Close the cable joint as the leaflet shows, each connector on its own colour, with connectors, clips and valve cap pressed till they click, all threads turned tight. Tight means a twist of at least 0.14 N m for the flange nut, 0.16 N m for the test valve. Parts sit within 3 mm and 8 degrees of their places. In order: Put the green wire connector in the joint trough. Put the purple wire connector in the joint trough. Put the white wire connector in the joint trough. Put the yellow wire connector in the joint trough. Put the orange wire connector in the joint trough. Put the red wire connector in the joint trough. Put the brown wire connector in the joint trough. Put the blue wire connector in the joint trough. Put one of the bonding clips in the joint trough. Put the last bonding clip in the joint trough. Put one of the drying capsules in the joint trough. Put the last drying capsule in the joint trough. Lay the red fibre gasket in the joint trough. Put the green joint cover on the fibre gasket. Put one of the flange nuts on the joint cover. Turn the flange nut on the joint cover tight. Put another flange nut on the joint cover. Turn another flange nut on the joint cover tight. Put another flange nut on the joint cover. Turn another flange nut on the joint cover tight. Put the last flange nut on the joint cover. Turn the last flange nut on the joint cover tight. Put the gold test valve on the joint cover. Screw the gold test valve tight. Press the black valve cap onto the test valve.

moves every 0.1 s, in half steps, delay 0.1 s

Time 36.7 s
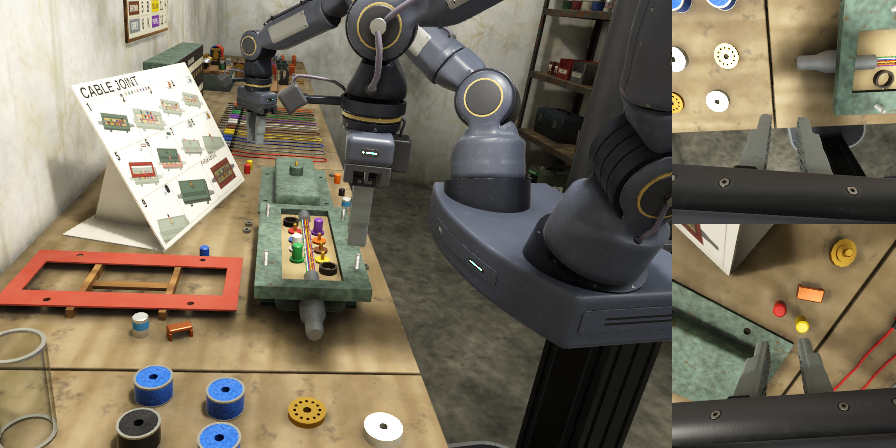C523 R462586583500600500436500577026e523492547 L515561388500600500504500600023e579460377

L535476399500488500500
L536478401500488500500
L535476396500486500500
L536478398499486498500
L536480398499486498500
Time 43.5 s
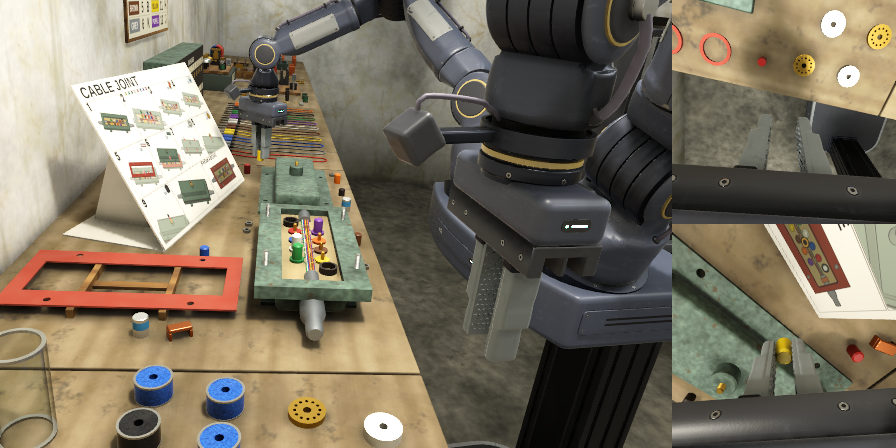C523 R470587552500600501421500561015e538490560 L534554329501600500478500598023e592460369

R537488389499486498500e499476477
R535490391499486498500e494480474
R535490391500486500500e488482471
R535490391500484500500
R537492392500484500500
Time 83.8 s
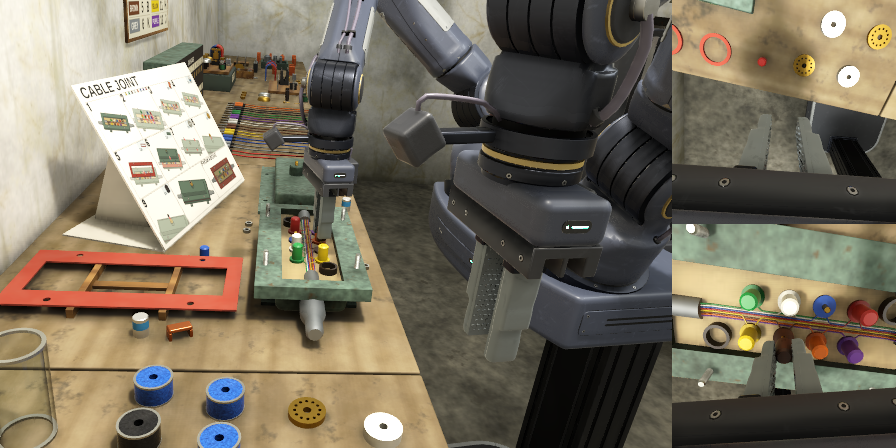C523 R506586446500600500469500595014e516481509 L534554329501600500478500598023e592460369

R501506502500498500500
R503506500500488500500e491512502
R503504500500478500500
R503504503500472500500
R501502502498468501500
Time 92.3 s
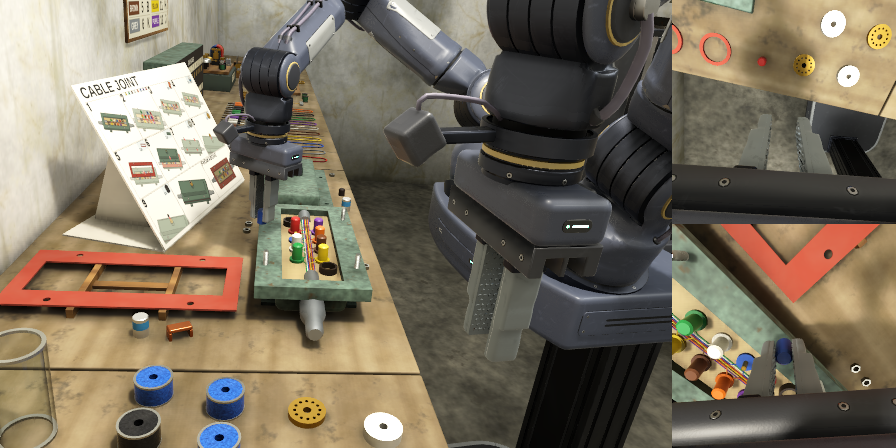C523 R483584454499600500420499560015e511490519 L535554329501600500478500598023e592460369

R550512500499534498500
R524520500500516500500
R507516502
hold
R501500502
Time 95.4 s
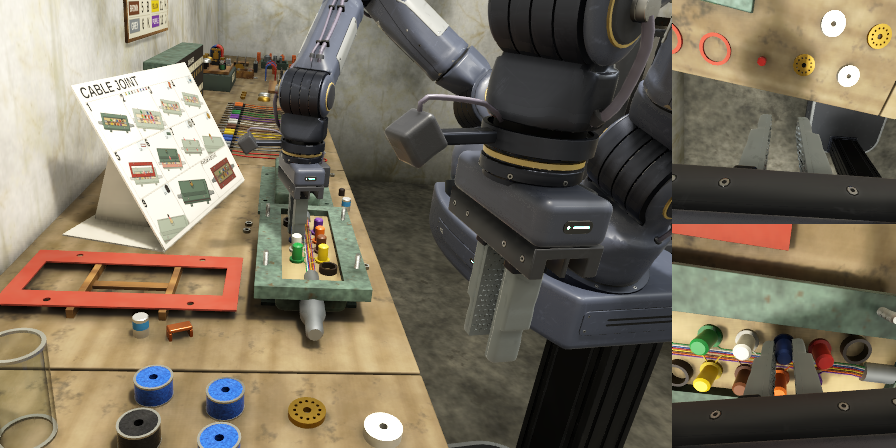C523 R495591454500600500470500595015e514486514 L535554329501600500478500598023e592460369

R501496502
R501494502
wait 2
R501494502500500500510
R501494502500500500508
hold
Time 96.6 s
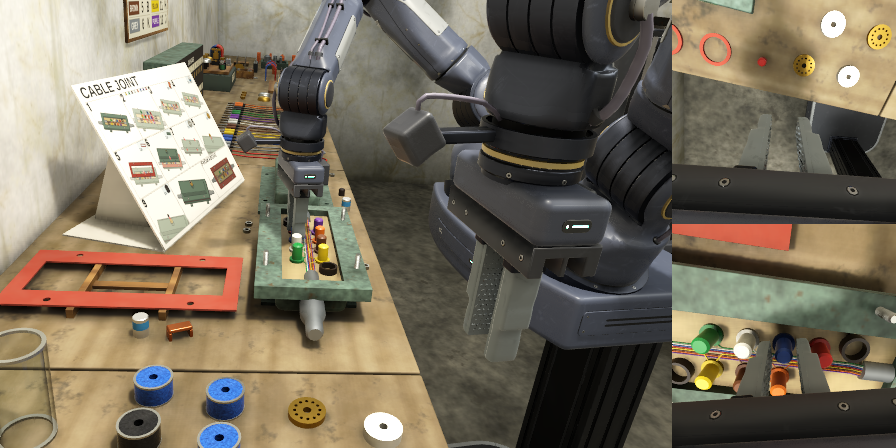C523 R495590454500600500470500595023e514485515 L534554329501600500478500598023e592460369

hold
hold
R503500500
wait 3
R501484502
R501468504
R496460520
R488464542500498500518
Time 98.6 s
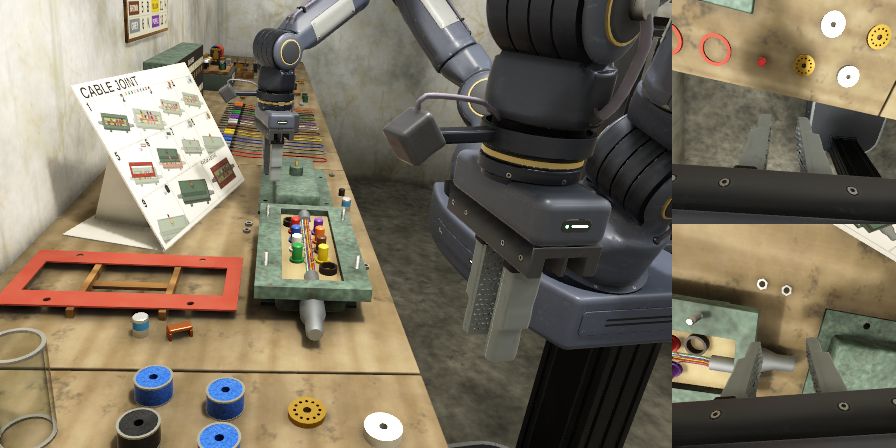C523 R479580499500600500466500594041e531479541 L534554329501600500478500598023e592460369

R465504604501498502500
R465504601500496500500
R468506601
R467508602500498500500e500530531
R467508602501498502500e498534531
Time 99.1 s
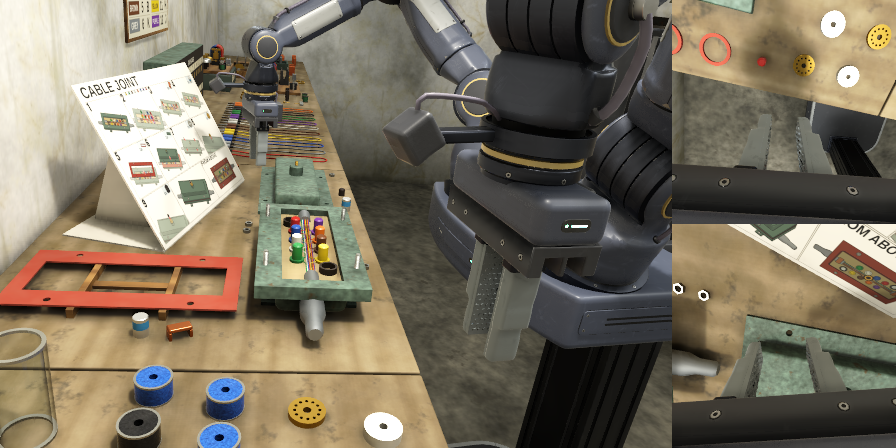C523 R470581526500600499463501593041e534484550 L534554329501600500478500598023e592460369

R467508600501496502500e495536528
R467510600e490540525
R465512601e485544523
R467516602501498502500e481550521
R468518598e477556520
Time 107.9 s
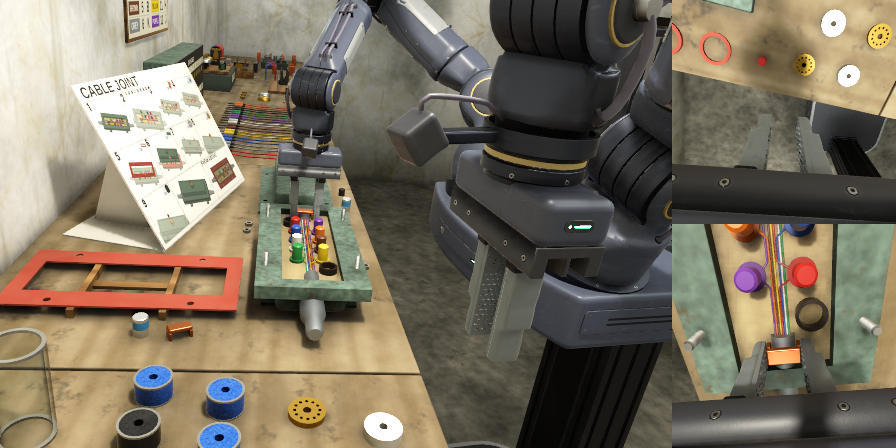C523 R498593480499600500400499491030e521489539 L535554329500600500478500598023e592460369

R501498502
R501490502
hold
hold
hold
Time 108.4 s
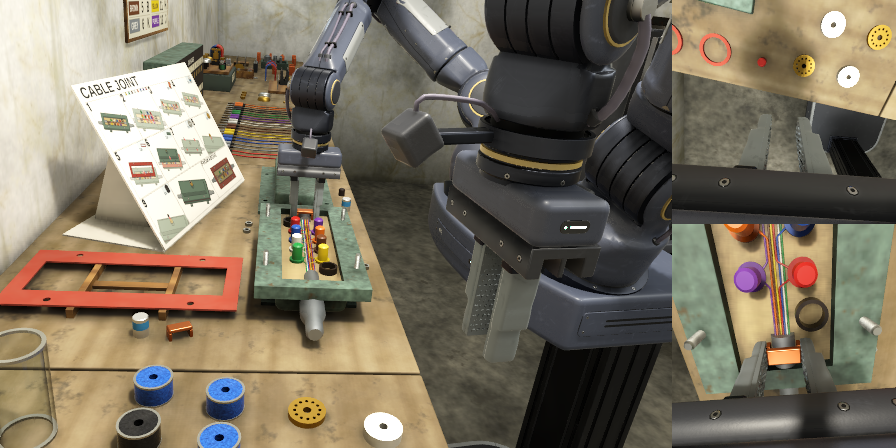C523 R498593480500600500400500491030e521488539 L534554329501600500478500597023e592460369

hold
R503488500499500498510
R503488500499500498508
hold
hold
R501502502
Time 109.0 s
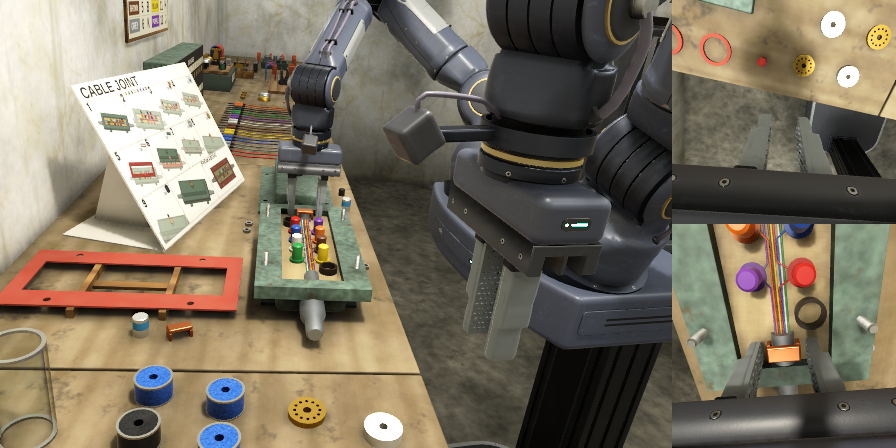C523 R498591480500600500400500491040e522487539 L534554329500600500478500598023e592460369

hold
hold
hold
hold
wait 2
R501482502 L494492508498504501500
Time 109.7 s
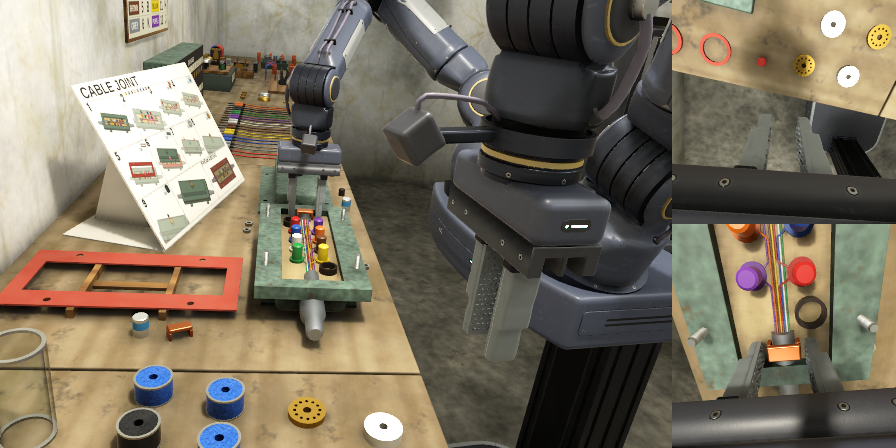C523 R498591480500600500400500491038e522487540 L534554329501600500478500598023e592460369

R501464502 L483484520498510501518
R501448507500504500500e529476512 L461488541500520500500
R500438518500512500500e540470516 L443500557500530500500
R492436543500528500500 L431512567500536500500
R488436569500544500500 L428518570501538502500
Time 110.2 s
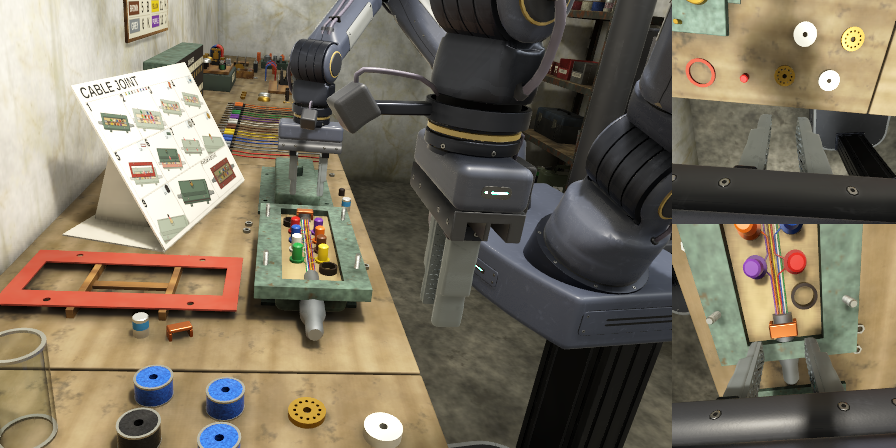C523 R498580483500600500400500497038e528482542 L525553338500600500495500600028e590460370

R486442585500556500500 L425522572501538502500
R487448590500560500500 L426524571500536500500
R484450595500564500500 L425526572500538500500
R484452595500564500500 L428526570500538500500
R484454598501566502500 L428528570501538502500
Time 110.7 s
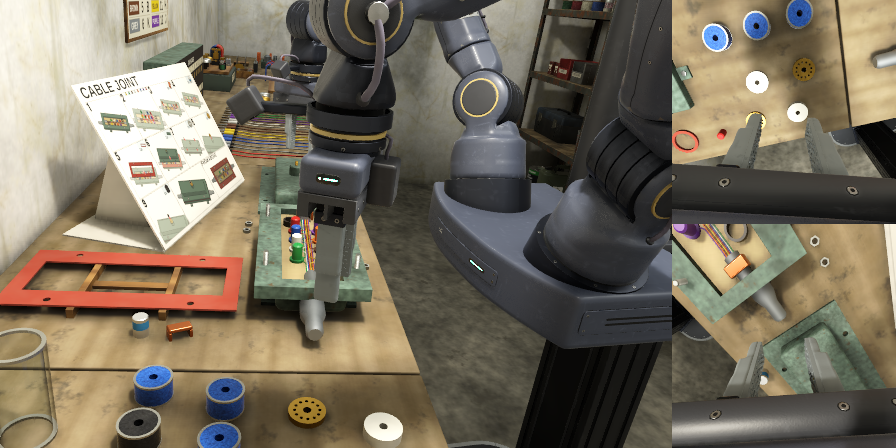C523 R493566505500600499412500548038e548470545 L505559357500600500529500596041e575464370

R484458598503564500500 L429530568501536502500
R484458598502566499500e531490500 L428532570501536502500
R485462597500566500500 L428534570498538501500
R487470590500560500500 L429536568498538501500
R488478576500550500500 L431540567501536502500
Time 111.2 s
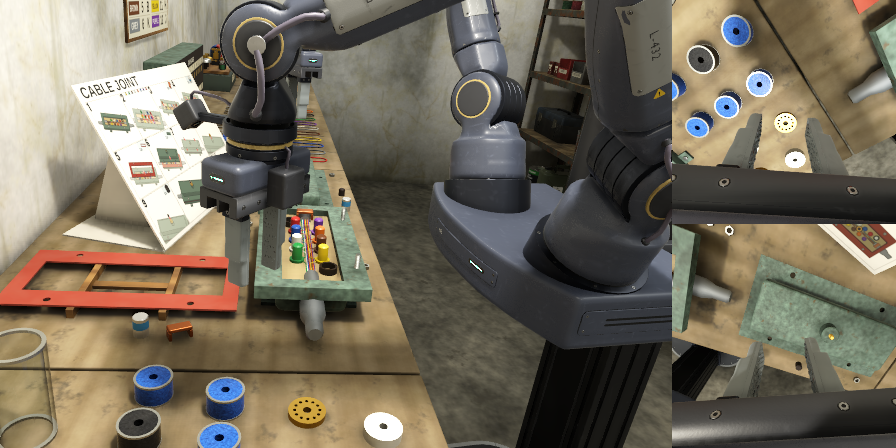C523 R488555531499600500455500589038e559465544 L485568375500600500560500580041e557473373

R491490555500536500500 L432546566501534502500
R496502535502524499500 L433550563501534502500
R502504517 L436556560501532502500
R503500503501502502500 L442564555500530500500
L457568542498524501500
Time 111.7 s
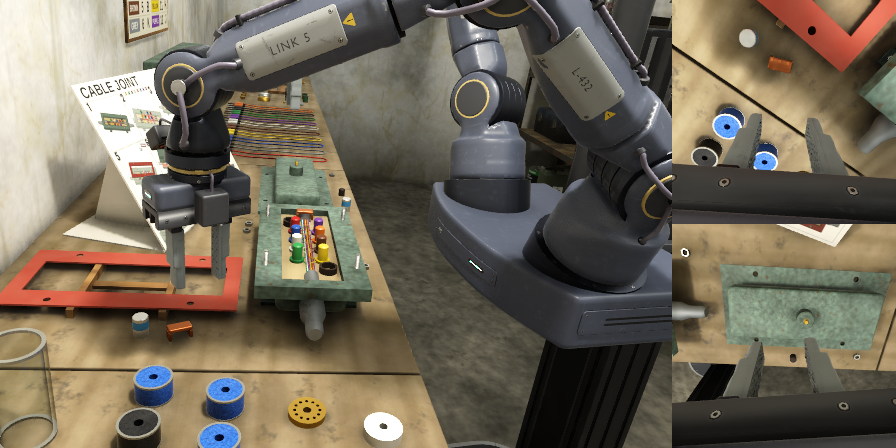C523 R486554542500600500478500598038e559466545 L467582392501600501581499558041e538487380

L471566530500518503500
R503498497500500500500 L485552516
L492538507501504502500
L499518498
hold
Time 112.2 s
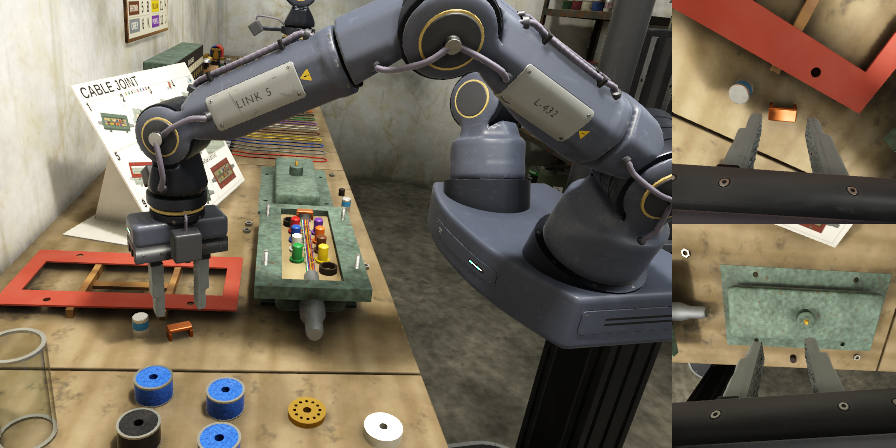C523 R487554542500600500478500598038e560466544 L461596398500600500587499549041e529500385

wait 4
R503498497
hold
hold
R503496497
hold
L503502500
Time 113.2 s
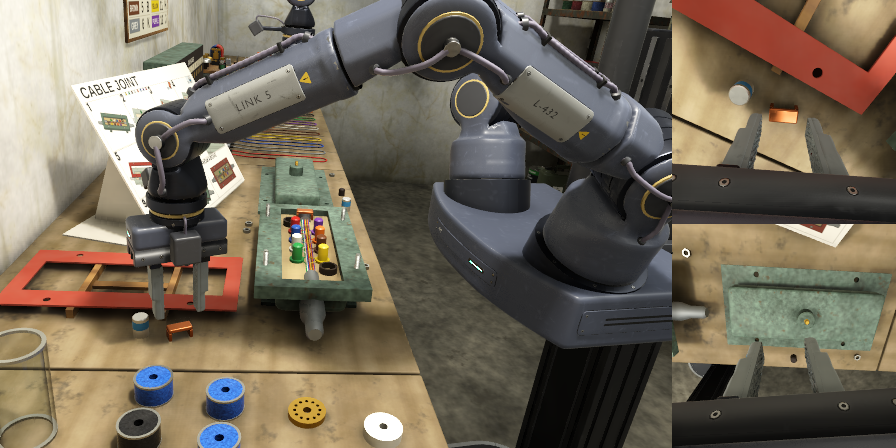C523 R487554541500600500478500597038e560466544 L461596398500600501587500549041e529500385

L503510497
L503520497500502500500
L503530497
L502532499
L502524499
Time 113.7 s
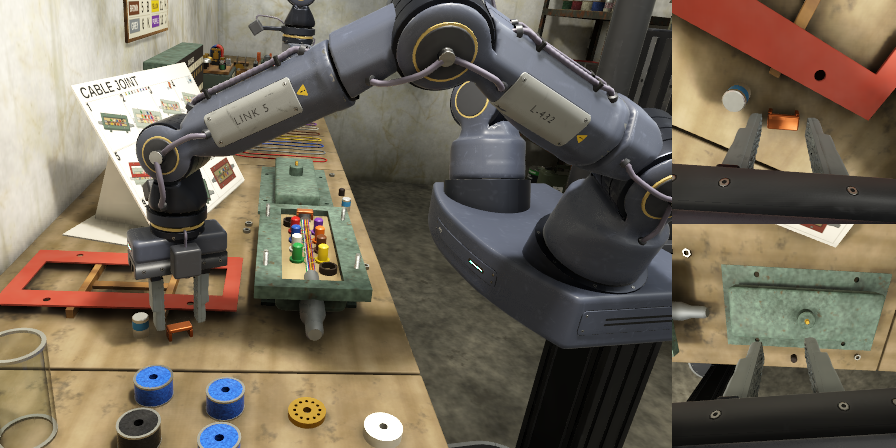C523 R487554541500600500478500597038e560465544 L461601398500600500588499548041e528502385

L503518500
hold
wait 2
L502498499500500500478
hold
hold
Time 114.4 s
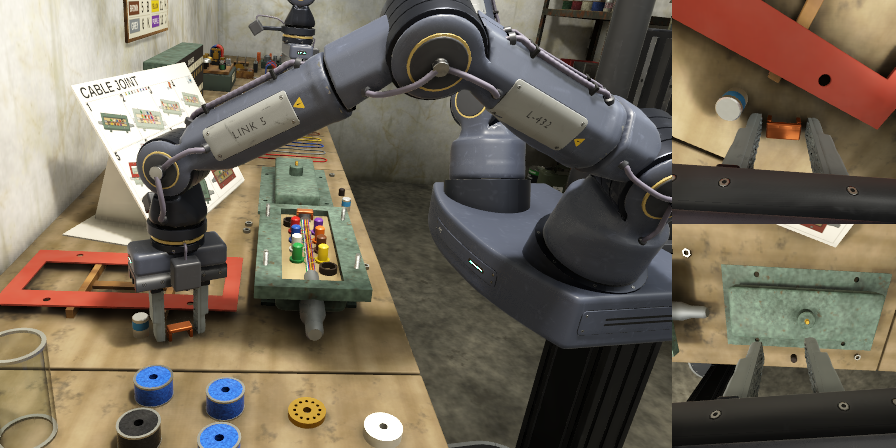C523 R487554541500600500478500597038e560465544 L461604398500600500588500548041e527505385

hold
hold
hold
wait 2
L504482499
L508462501500502500500
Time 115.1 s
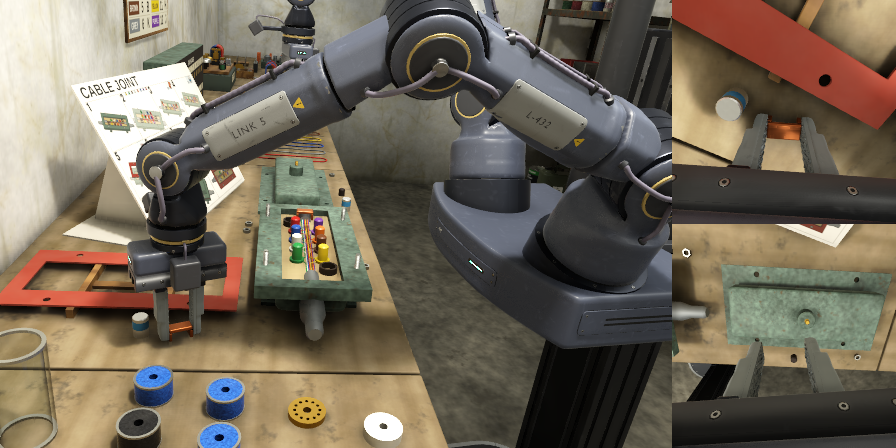C523 R487554541500600500478500597038e560465544 L461604398500600500588500548030e527505385

L519442507498506501500
L536432517500510500500
L560434530500516500500
L581448539500522500500
L594464548500526500500
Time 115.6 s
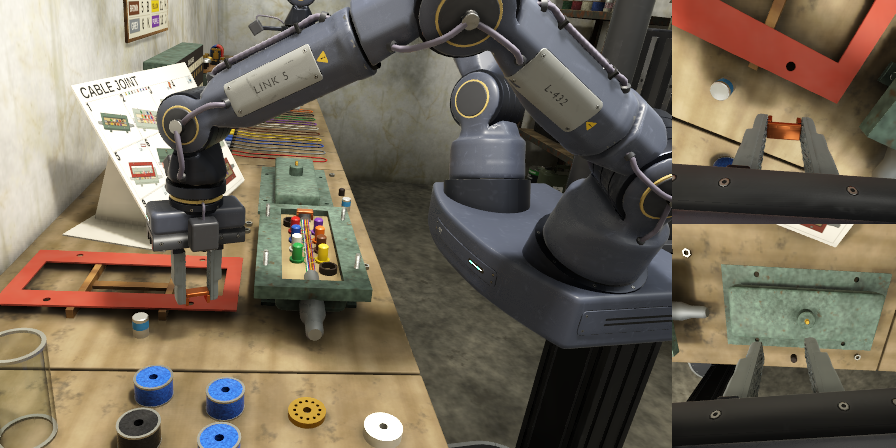C523 R487554541500600500478500597038e560465544 L468591402500600500591500542030e533492384

L600474552502528499500
L601484550502528499500
L600490549500526500500
L586498542499522498500
L570506535500520497500
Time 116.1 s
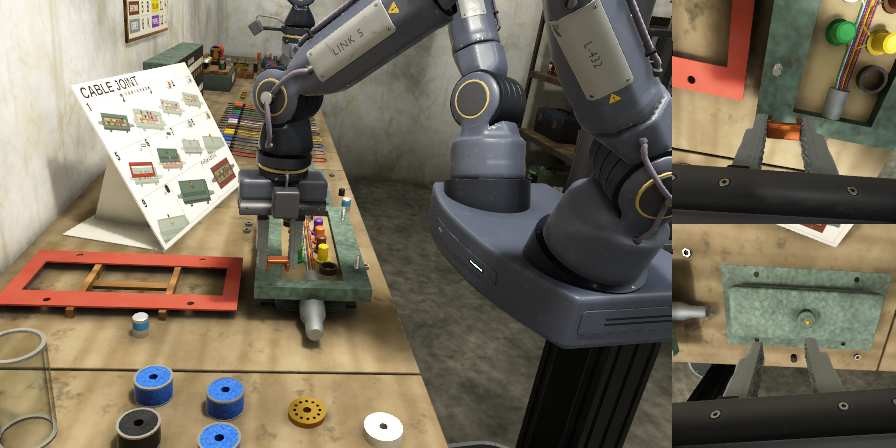C523 R487554541500600500478500597038e560466544 L493585415499600500598501518030e546476385

L544516520502512499500
L522522510
L510516502500502500500
L503506500
hold
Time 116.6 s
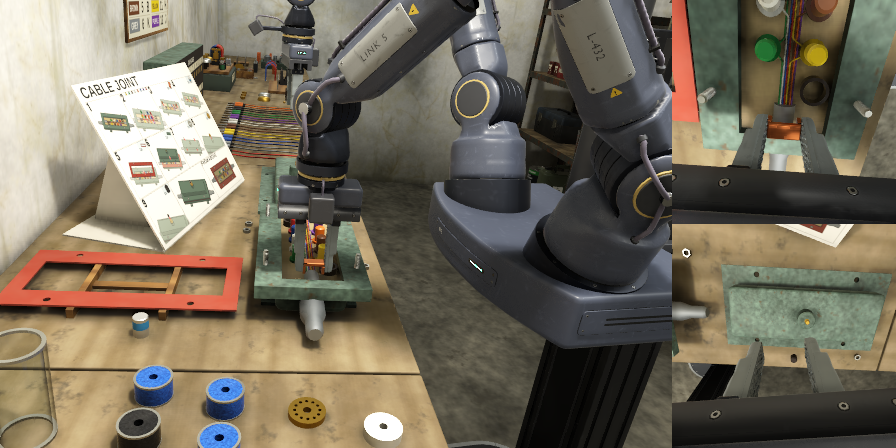C523 R487554541500600500478500597038e560466544 L503589420500600500600500509030e548475387

hold
L500500497
L500504497
L503508497
L503512497
L502514499
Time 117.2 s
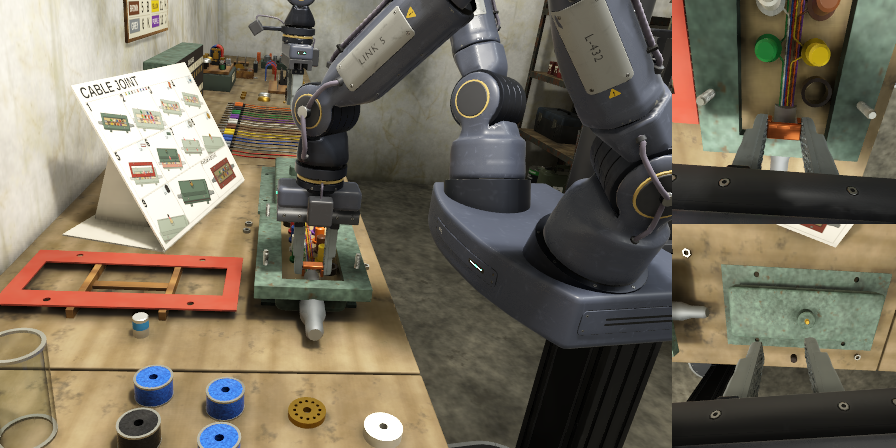C523 R487554541500600500478500597038e560466544 L503590420500600500600500508030e547475387

L502514499
L502516499
L502520499
R502500499 L502530499
L502538499
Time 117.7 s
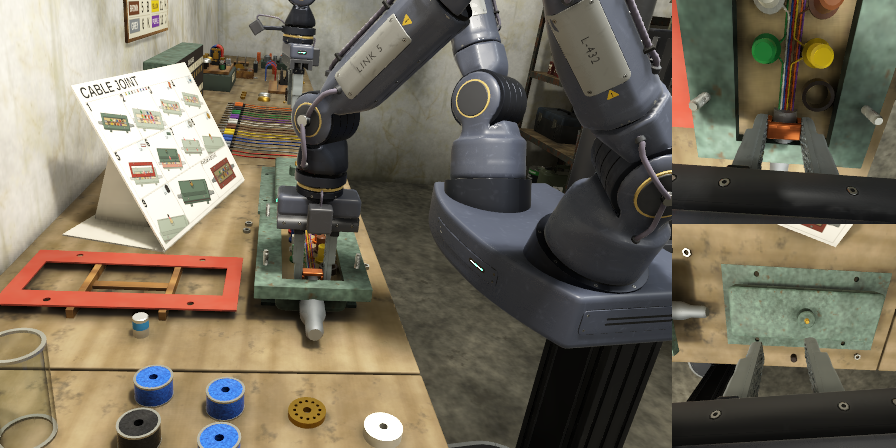C523 R487554541500600500478500597038e560465544 L503592420500600500600500508030e545476388

L502538499
L502536499
L502524499
L502510499
L502500499
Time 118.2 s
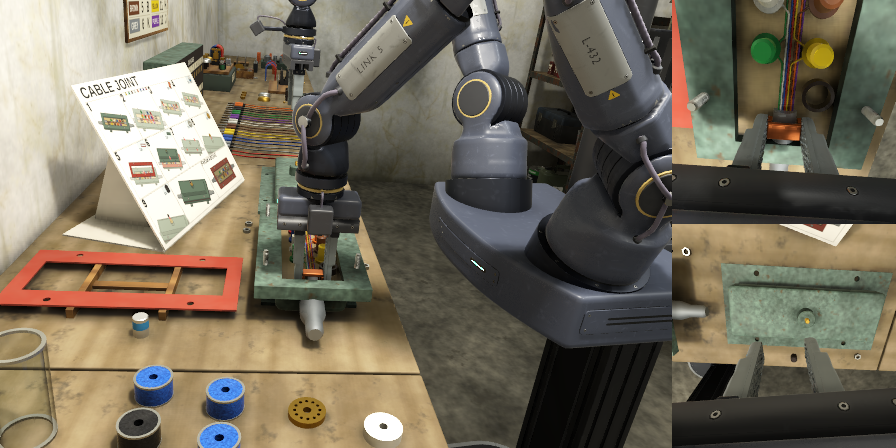C523 R487554541500600500478500597038e559466545 L503592420500600500600500508030e545477388

L502494499
L502492499
hold
hold
hold
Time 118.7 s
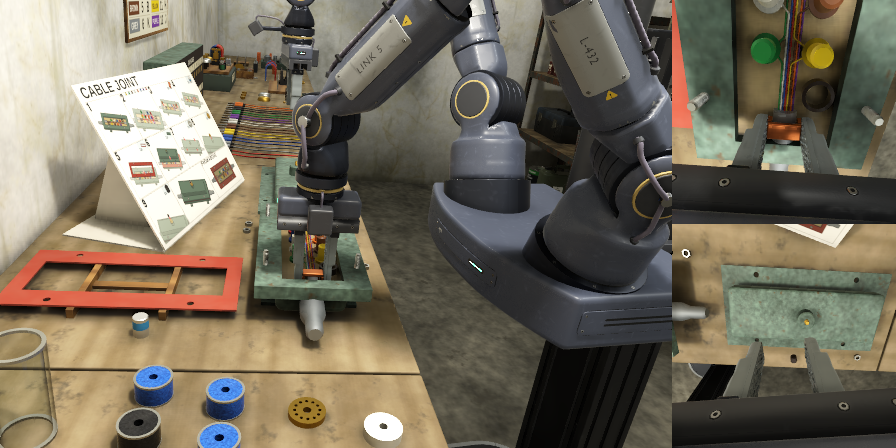C523 R487554541500600500478500598038e560466544 L503592420500600500600500508030e546476388

L502492499500500500510
L502492499500500500508
hold
hold
hold
hold
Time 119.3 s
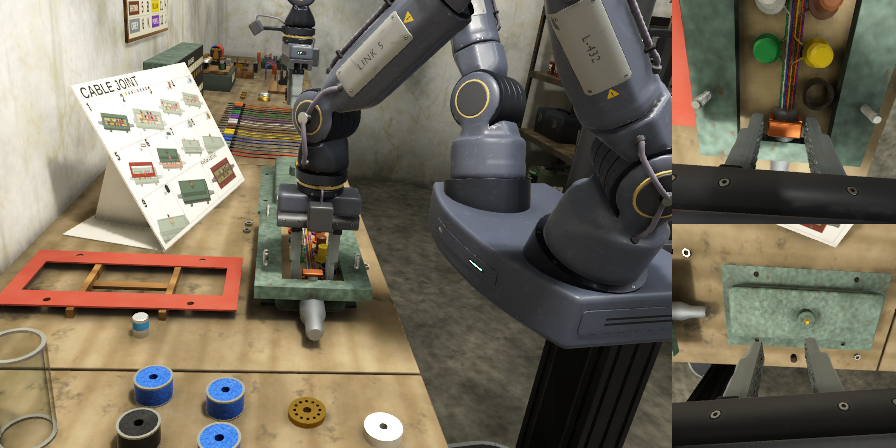C523 R487554541500600500478500597038e560465544 L503591420499600500600501508038e546476387

hold
hold
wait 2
L502486499
L497472497500500500492
L478470490
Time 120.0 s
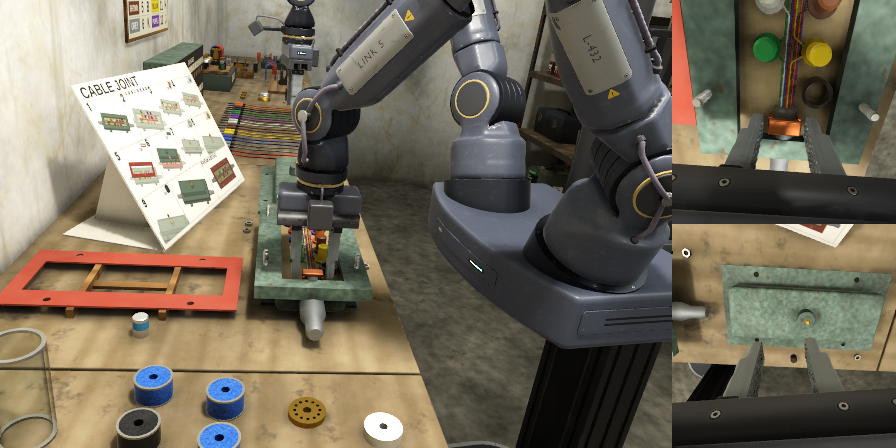C523 R487554541500600500478500597038e560466544 L503590420500600500600500508038e546475387

L456476480
L430486470
L415496462
L404502458
L405506457
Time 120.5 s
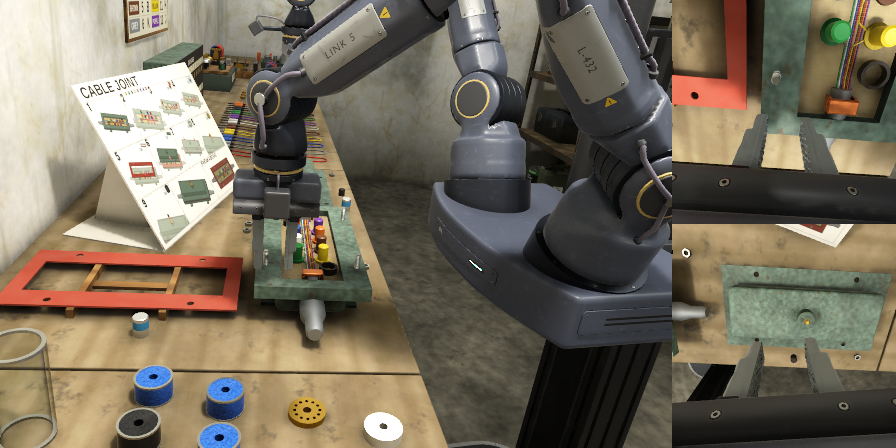C523 R487554541500600500478500597038e560466544 L486586413500600500600500508030e543479384

L405510460
L408512460
L408514460
L409514462
L422520467
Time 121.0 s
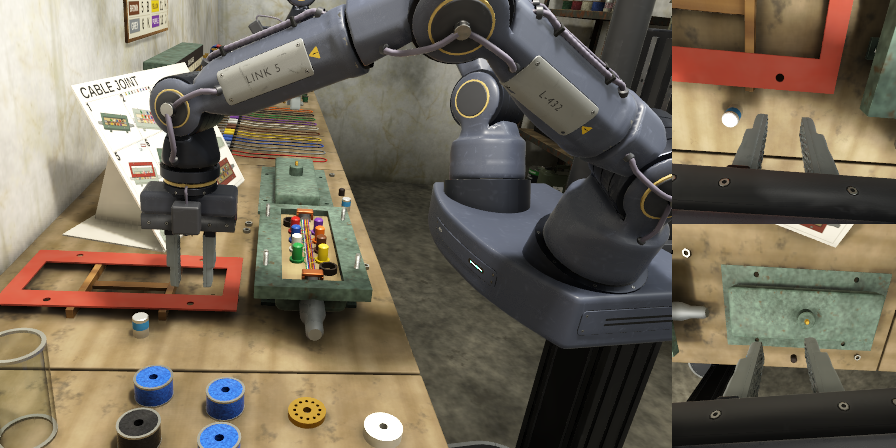C523 R487554541500600500478500597038e560466544 L461589403501600500600499508030e531496384

L436524471
L457524481
L478520490
L493512495
hold
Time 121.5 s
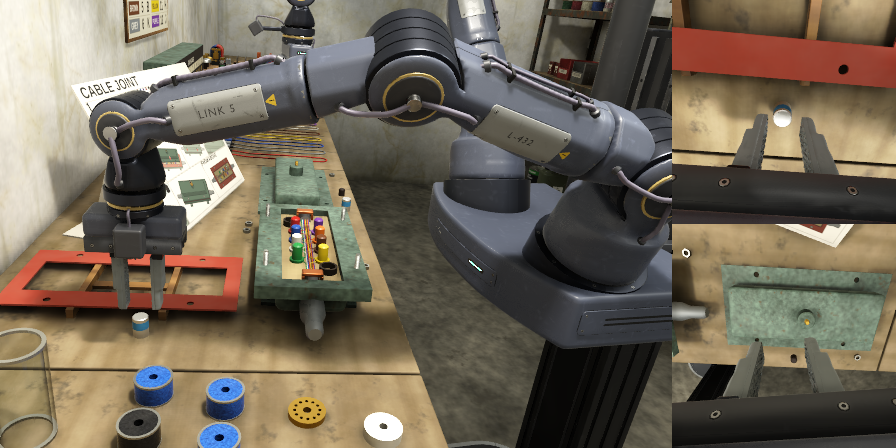C523 R487554541500600500478500597038e560465544 L448595398500600500600500508030e523513388

hold
hold
L502506499
L502514499
L502522499
L502522499
